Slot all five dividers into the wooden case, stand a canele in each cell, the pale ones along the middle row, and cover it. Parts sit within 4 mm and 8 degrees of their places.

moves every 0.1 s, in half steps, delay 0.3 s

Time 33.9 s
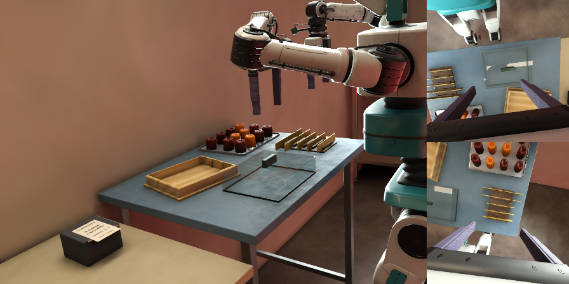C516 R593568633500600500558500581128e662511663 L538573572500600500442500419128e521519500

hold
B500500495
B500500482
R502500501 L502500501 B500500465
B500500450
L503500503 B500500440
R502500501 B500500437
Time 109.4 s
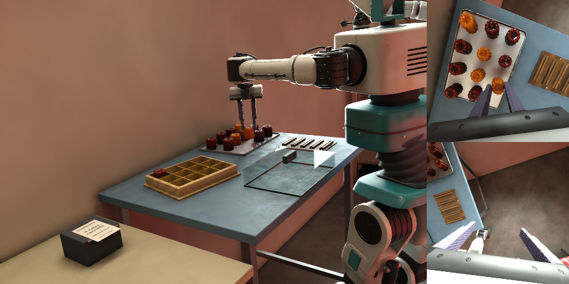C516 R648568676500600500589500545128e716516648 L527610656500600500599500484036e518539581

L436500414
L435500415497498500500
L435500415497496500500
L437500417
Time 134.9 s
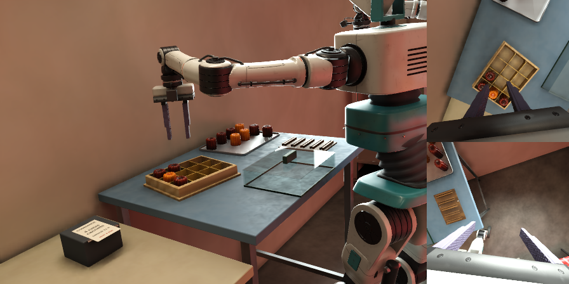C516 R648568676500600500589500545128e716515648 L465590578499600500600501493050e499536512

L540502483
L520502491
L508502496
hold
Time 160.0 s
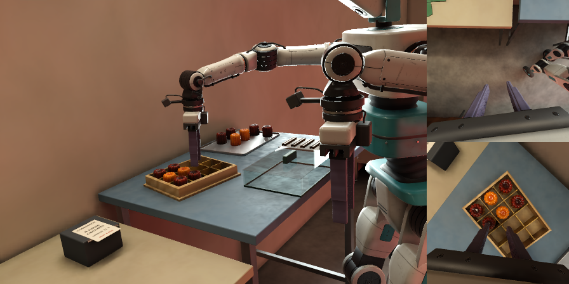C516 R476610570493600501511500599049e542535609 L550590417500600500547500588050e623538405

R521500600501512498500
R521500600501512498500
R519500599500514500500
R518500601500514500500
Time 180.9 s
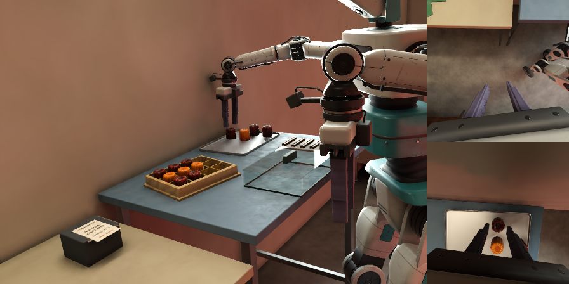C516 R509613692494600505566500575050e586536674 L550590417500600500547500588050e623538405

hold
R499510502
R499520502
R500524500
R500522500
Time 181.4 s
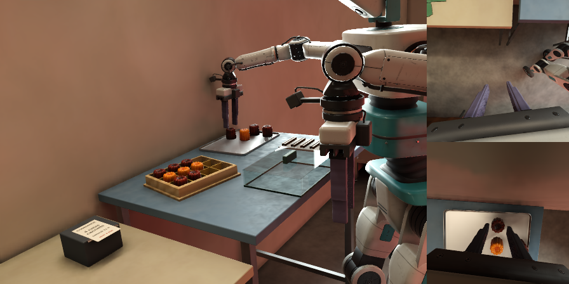C516 R509614692494600505566500575050e586536674 L550590417500600500547500588050e623538405

R499514502
hold
hold
R500498500500498500493
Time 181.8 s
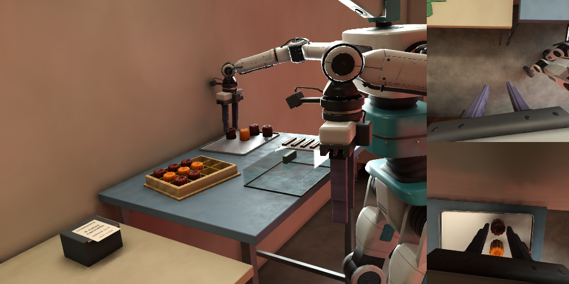C516 R509619692494600505566500575050e585537673 L550590417500600500547500588050e623538405

hold
R500500500
hold
hold
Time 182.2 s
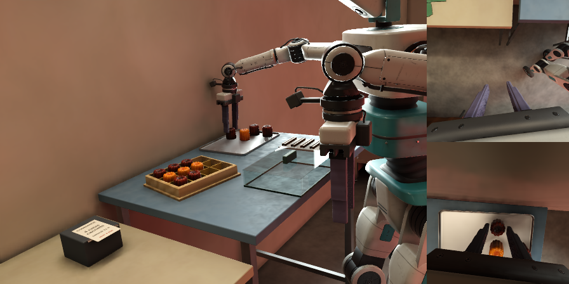C516 R509619692494600505566500575050e585538673 L550590417500600500547500588050e623538405

hold
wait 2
R500500500500500500493
hold
hold
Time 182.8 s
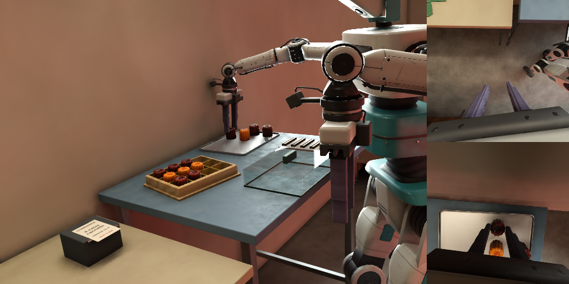C516 R509619692494600505566500575043e585538673 L550590417500600500547500588050e623538405

hold
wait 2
R500488500
R500472500
R500448497
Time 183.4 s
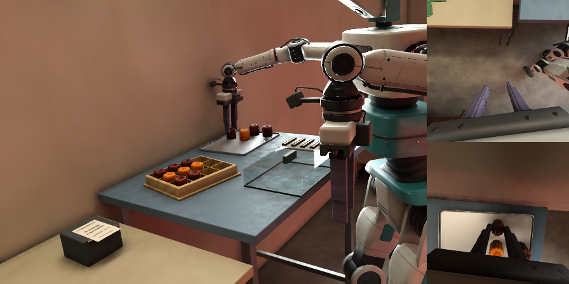C516 R509619692494600505566500575037e585538673 L550590417500600500547500588050e623538405

R499432492e504476501
R493440461500496500500e503476500
R486460426500490500500
R481482409500486500500
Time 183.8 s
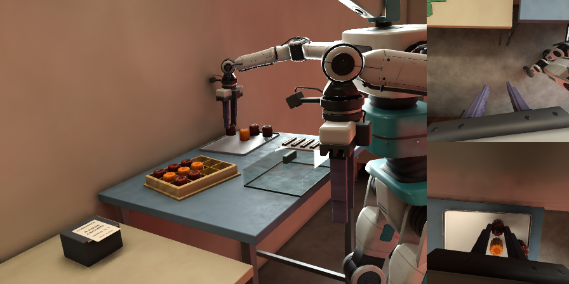C516 R509613692494600505566500575037e586536674 L550590417500600500547500588050e623538405

R481496401500484500500
R482500399498484499500
R480500398498484499500
R480500398500484500500
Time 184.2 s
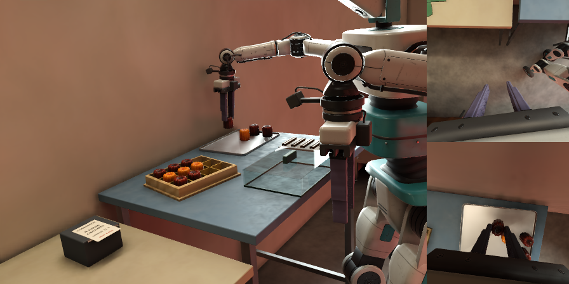C516 R506603678493600505561500580037e586532673 L550590417500600500547500588050e623538405

R481500401500484500500e465484476
R481500401498486499500
R482500399498486499500
R482500399498484499500
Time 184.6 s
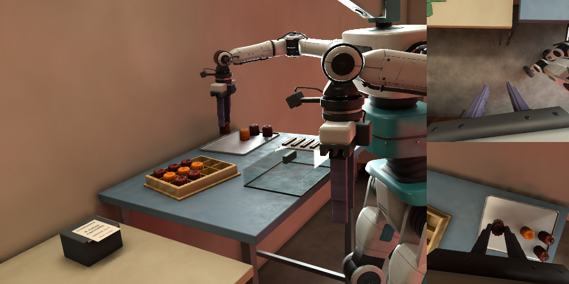C516 R501603656493600505550499586037e579531670 L550590417500600500547500588050e623538405

R479500400499484502500
R479500400499484502500
R482500399500486500500
R481498401500486500500e454492446
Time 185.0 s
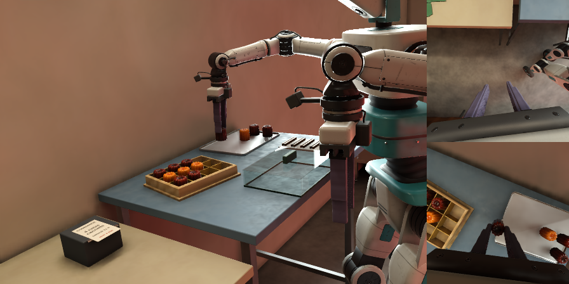C516 R498603636494600504541499591037e570529662 L550590417500600500547500588050e623538405

R481500401499484502500e456490443
R481500401499484502500
R482500399500484500500
R480500398500484500500
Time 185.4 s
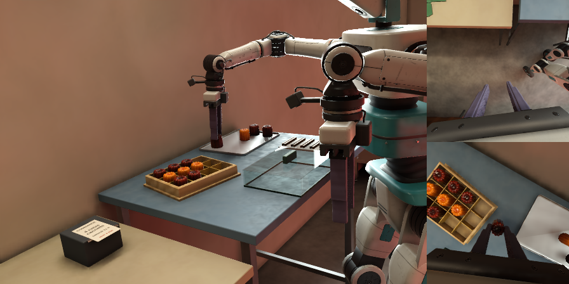C516 R493603611493600503529499596037e559527651 L550590417500600500547500588050e623538405

R481500401499486502500
R483498411499488502500
R484500422499488502500
R489502444499490502500
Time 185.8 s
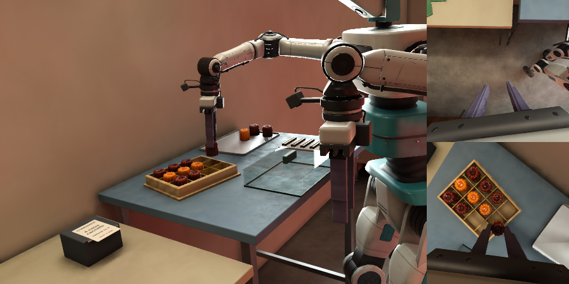C516 R488603588493600502517499599037e550527636 L550590417500600500547500588050e623538405

R494504469
R496502489500498500500
hold
R500500500
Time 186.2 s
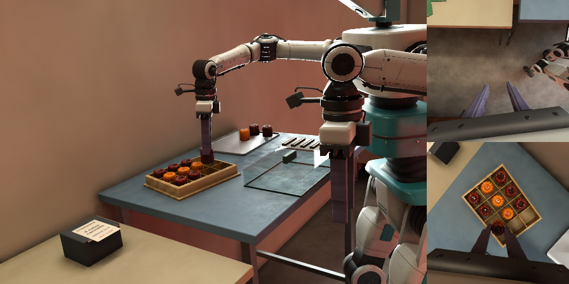C516 R485603572492600501509500600037e544529622 L550590417500600500547500588050e623538405

hold
hold
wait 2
R500508500
R500518500
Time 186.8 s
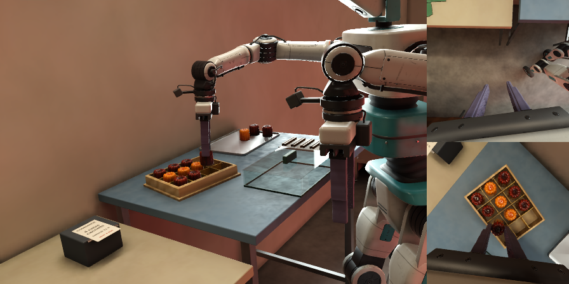C516 R485604570492600501507500600037e544529621 L550590417500600500547500588050e623538405

R502534501
R500544500
R502544501
R501536498499500502500
R500528500
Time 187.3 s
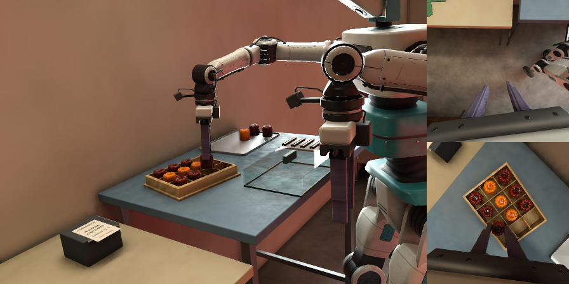C516 R485608570492600501507500600037e544531621 L550590417500600500547500588050e623538405

R500518500
hold
hold
R500500500
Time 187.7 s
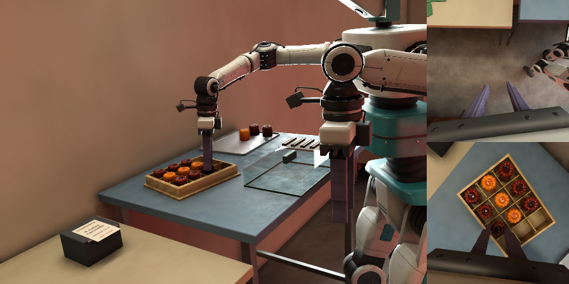C516 R485617570492600500507500600037e543535621 L550590417500600500547500588050e623538405

hold
R500500500500500500513
hold
hold
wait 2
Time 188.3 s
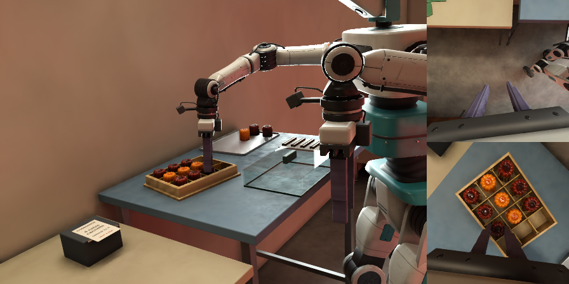C516 R485618570492600500507500600037e543536621 L550590417500600500547500588050e623538405

hold
R500498500
R500488500
R502476504e502482504
R512466523500504500500e508470525
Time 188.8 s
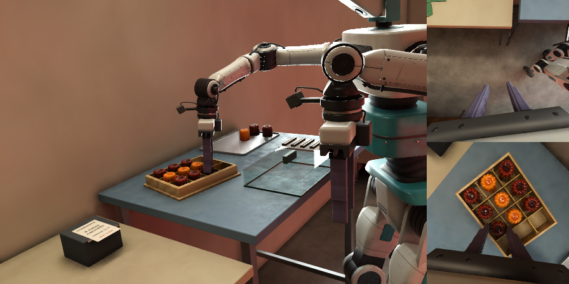C516 R485618570492600500507500600050e543536621 L550590417500600500547500588050e623538405

R524464546498510499500
R538478570498514499500
R547494585500516497500
R549500592498518496500
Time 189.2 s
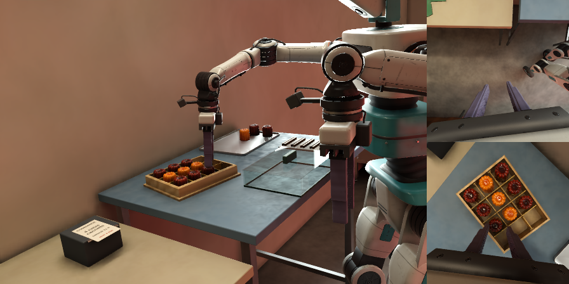C516 R486613572491600501508500600050e544532624 L550590417500600500547500588050e623538405

R550500593498518496500
R550500593500518497500
R550502590500518497500
R550500590500516497500
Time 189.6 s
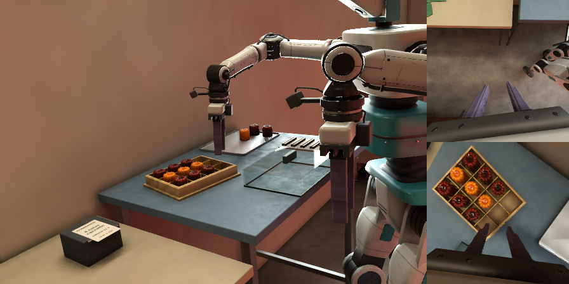C516 R497610592493600500522501597050e552529642 L550590417500600500547500588050e623538405

R549500592500516497500
R549500592500518497500
R549500592500518497500e572506551
R549500592500518497500e574506545
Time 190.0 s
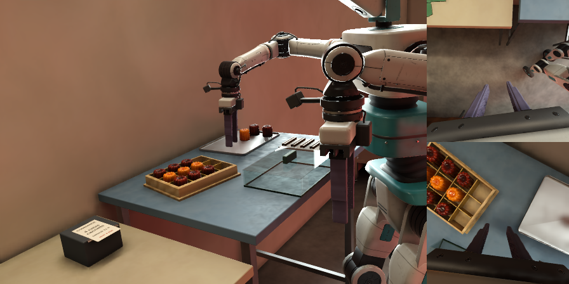C516 R508610612494600500535502594050e566530660 L550590417500600500547500588050e623538405

R550500590500518497500
R550500593501518496500
R549500592500518497500
R549502592500518497500
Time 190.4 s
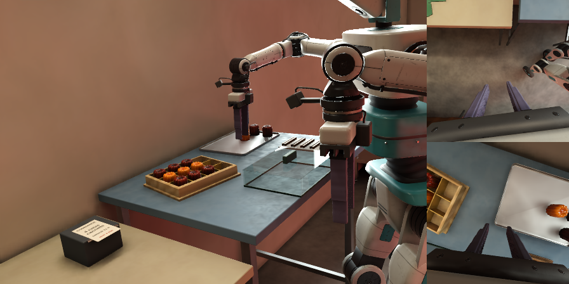C516 R519610633495600500548502588050e583532672 L550590417500600500547500588050e623538405

R549502592500518497500
R549500592500518497500
R550500590501518496500
R550500590503516497500
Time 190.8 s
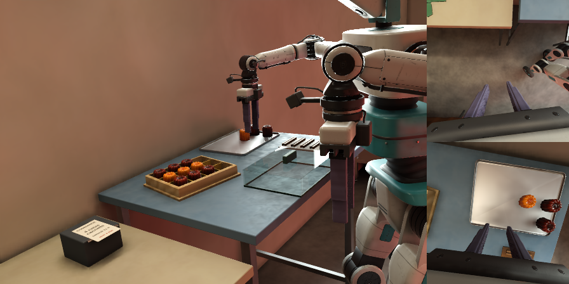C516 R530610654497600500560502580050e601537679 L550590417500600500547500588050e623538405

R547500591501516498500
R545502584501516498500
R540506571501514498500
R523516545501510498500
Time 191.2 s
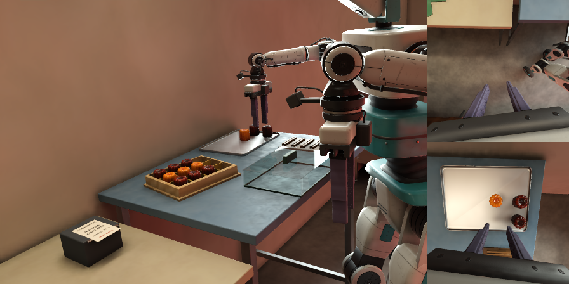C516 R542610674499600500570501572050e616542681 L550590417500600500547500588050e623538405

R508520519501504498500e504508498
R502514504
hold
hold
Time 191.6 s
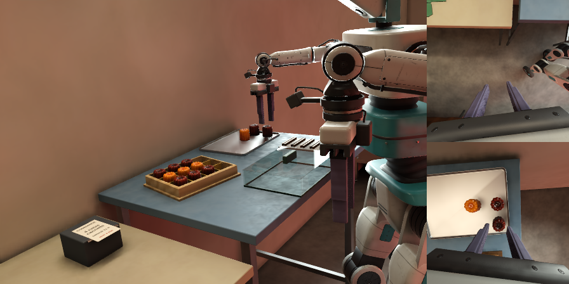C516 R549613687500600500576500565050e624544681 L551590417500600500547500588050e623538405

hold
hold
R500512500
R500522500500502500500
R501524498
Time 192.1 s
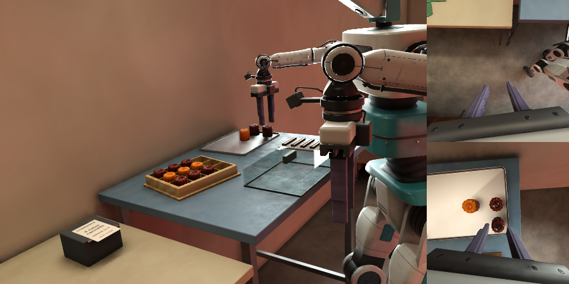C516 R549614687500600500576500565050e624545681 L550590417500600500547500588050e623538405

R501522498
R500514500
R500504500
hold
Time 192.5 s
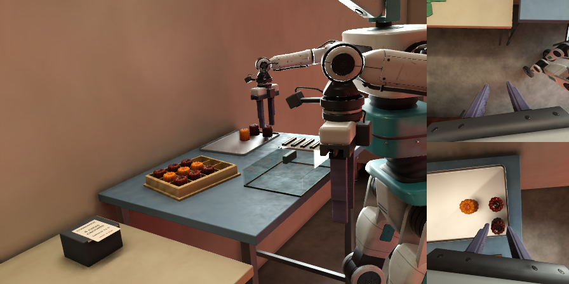C516 R549617687500600500577500564050e624545681 L550590417500600500547500588050e623538405

R500500500500500500493
hold
hold
hold
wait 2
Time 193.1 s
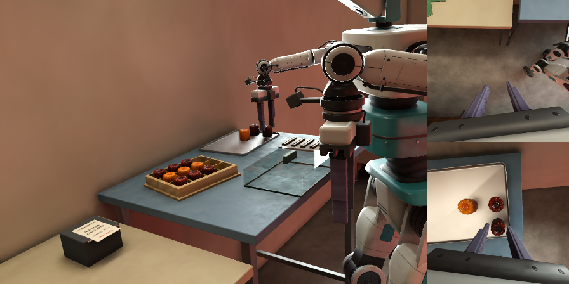C516 R549619687500600500577500564050e623544681 L550590417500600500547500588050e623538405

hold
hold
R500500500500500500493
hold
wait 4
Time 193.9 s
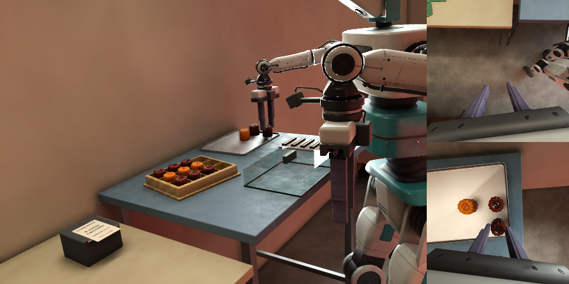C516 R549619687500600500577500564043e623544681 L550590417500600500547500588050e623538405

hold
hold
R500488500
R500472500
R498450499
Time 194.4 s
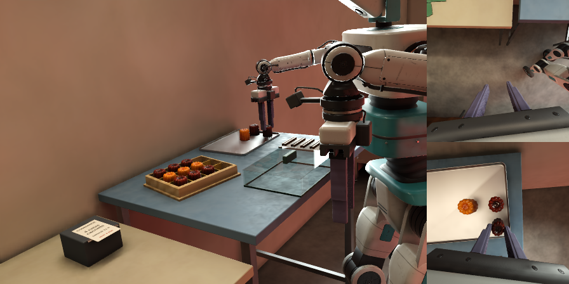C516 R549619687500600500577500564036e623544681 L550590417500600500547500588050e623538405

R495432493500502500500
R476440470500508500500
R455460445500514500500
R441480430498518499500
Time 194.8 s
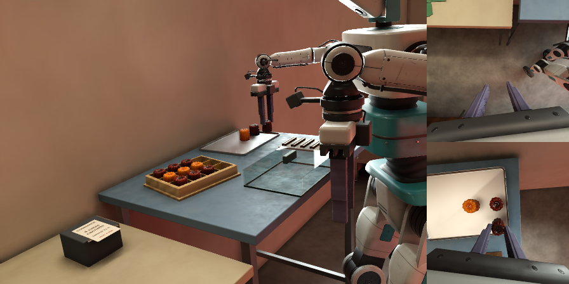C516 R549611687500600500577500564036e624544681 L550590417500600500547500588050e623538405

R436494424498520499500
R436500424500520500500
R437500422500520500500
R434500423500520500500e423474480
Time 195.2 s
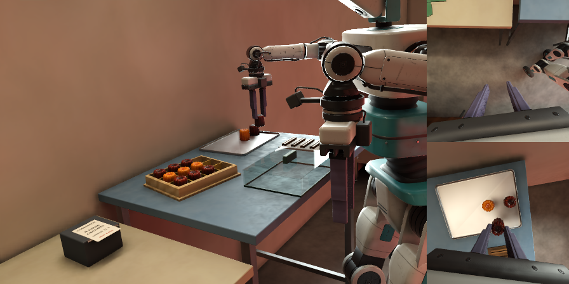C516 R538603674500600500584500555036e615541681 L550590417500600500547500588050e623538405

R434500423499520502500e424470476
R434498423499520502500
R434500423499520502500
R434500423499520502500
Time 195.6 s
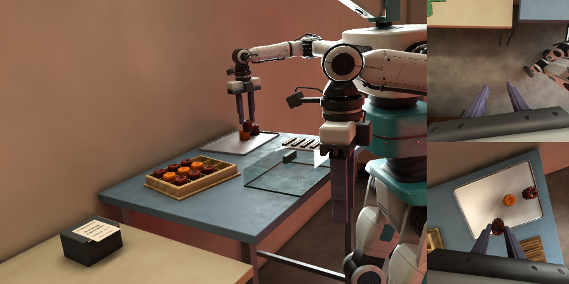C516 R525604659501600500590499543036e598535678 L550590417500600500547500588050e623538405

R436500424500520500500
R437498422500520500500
R434500423500518503500
R434500423500518503500
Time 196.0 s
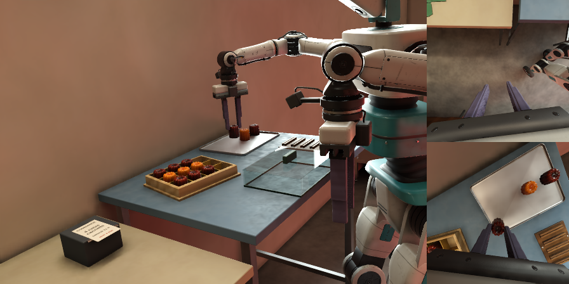C516 R509603640501600500596499526036e580530670 L550590417500600500547500588050e623538405

R436500424500520500500e433492427
R436498424500520500500e440492422
R436498424500520503500
R442500429500518503500
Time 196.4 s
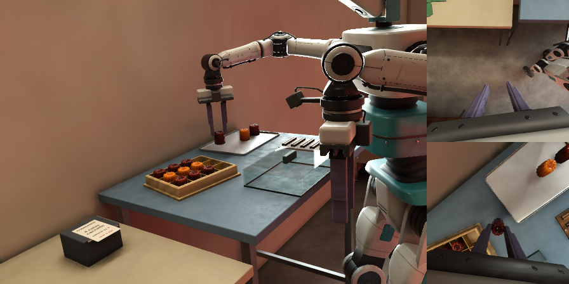C516 R494604622501600500599499512036e563529657 L550590417500600500547500588050e623538405

R449500440500514503500
R465502458499510502500
R481502476499506502500
R492502491
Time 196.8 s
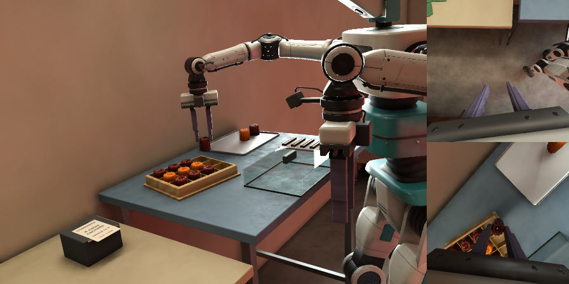C516 R482603607501600500600499498036e550529638 L550590417500600500547500588050e623538405

hold
R499500502
hold
hold
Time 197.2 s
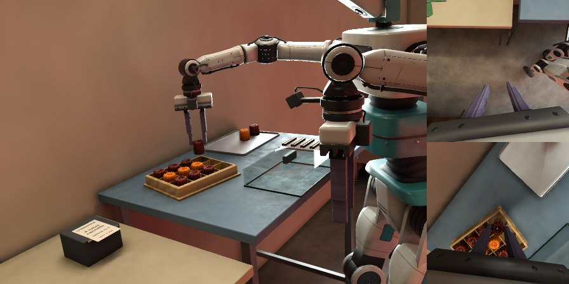C516 R477604601500600500600500493036e546530630 L550590417500600500547500588050e623538405

hold
R500508500
R500518500
R498534499
R498546499
R500546500
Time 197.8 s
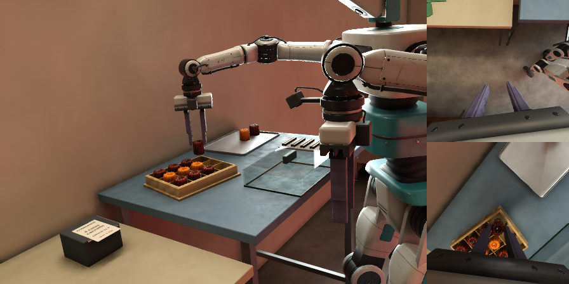C516 R477605601500600500600500493036e546531630 L550590417500600500547500588050e623538405

R500538500
R500526500
R500518500
hold
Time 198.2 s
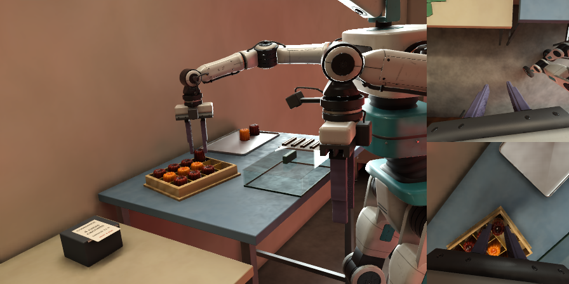C516 R477614601500600500600500493036e546535629 L550590417500600500547500588050e623538405

hold
hold
R499500502500500500513
hold
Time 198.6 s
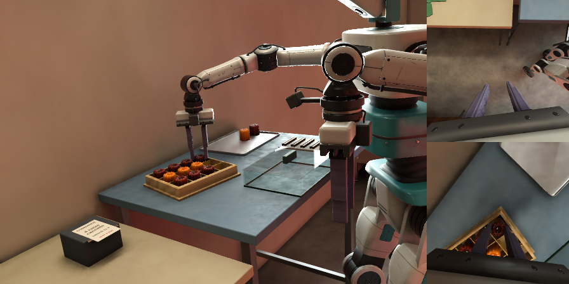C516 R477618601500600500600500493036e546537629 L550590417500600500547500588050e623538405

hold
hold
R501492498
R501480498
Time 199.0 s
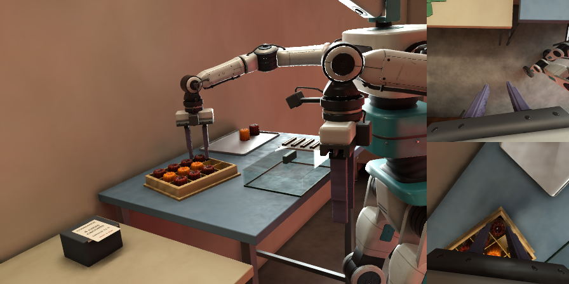C516 R477618601500600500600500493050e546537629 L550590417500600500547500588050e623538405

R507468514
R522464536500502500500
R537470562500506500500
R549486582501506498500
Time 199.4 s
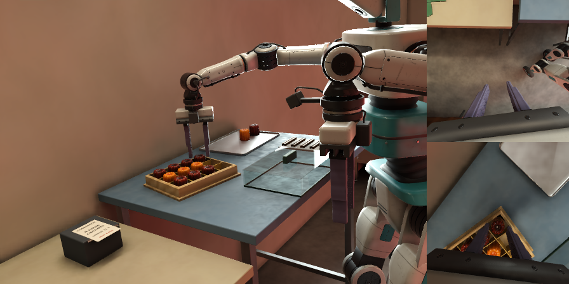C516 R477615601500600500600500493049e546536629 L550590417500600500547500588050e623538405

R554498591501506498500
R557502594498506499500e558492581
R557500594498506499500e560492572
R556500593501506498500
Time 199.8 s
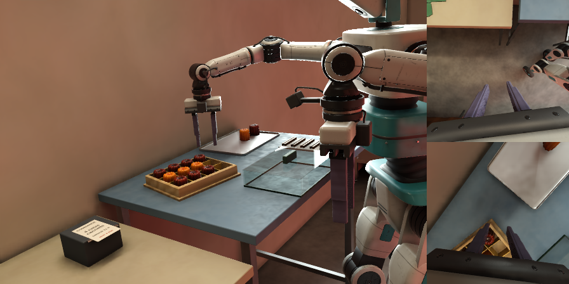C516 R486610616500600501599500490049e553532643 L550590417500600500547500588050e623538405

R556500593501506498500
R556500593500506500500
R556500593498508499500
R555500594500508497500
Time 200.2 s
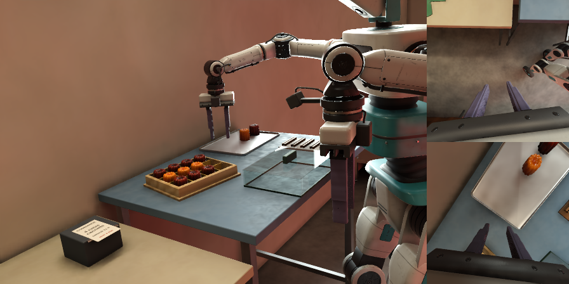C516 R498610637500600500599500485049e567531660 L550590417500600500547500588050e623538405

R556500593501506498500
R556500593501506498500
R554500589501506498500
R549502582500506500500
